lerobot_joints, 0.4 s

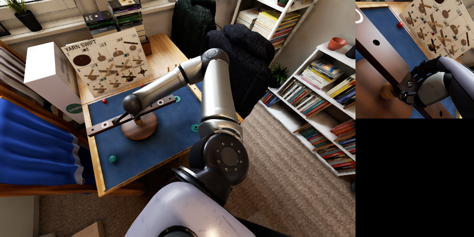R joints 106 62 57 123 46 69 -83, 476 -195 127, -1 2 -100, 92 -39 -1, 34, tips 13 16 104, 18 62 105, 3 62 105, -10 63 102. Torso joints 749. Base. Head -52 59. Camera 93 -55 665, 32 -40 -86, -78 -62 0
{"j1.pos": 105.5, "j2.pos": 62.0, "j3.pos": 57.0, "j4.pos": 123.5, "j5.pos": 46.5, "j6.pos": 69.3, "j7.pos": -82.8, "grip.pos": 42, "thumb_x.pos": 12.8, "thumb_y.pos": 15.5, "thumb_z.pos": 104.4, "index_x.pos": 18.0, "index_y.pos": 62.2, "index_z.pos": 105.4, "middle_x.pos": 3.5, "middle_y.pos": 62.4, "middle_z.pos": 105.2, "ring_x.pos": -10.4, "ring_y.pos": 62.5, "ring_z.pos": 102.1, "t1.pos": 748.5, "forward.pos": 0.0, "left.pos": 0.0, "turn_left.pos": 0.0, "pan.pos": -51.7, "tilt.pos": 59.2}

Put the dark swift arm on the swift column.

{"j1.pos": 104.2, "j2.pos": 61.4, "j3.pos": 56.1, "j4.pos": 122.8, "j5.pos": 44.8, "j6.pos": 68.3, "j7.pos": -81.6, "grip.pos": 24, "thumb_x.pos": 11.8, "thumb_y.pos": 43.5, "thumb_z.pos": 95.4, "index_x.pos": 17.4, "index_y.pos": 45.4, "index_z.pos": 101.2, "middle_x.pos": 4.1, "middle_y.pos": 53.1, "middle_z.pos": 103.0, "ring_x.pos": -10.3, "ring_y.pos": 58.3, "ring_z.pos": 101.3, "t1.pos": 748.6, "forward.pos": 0.0, "left.pos": 0.0, "turn_left.pos": 0.0, "pan.pos": -51.7, "tilt.pos": 59.1}
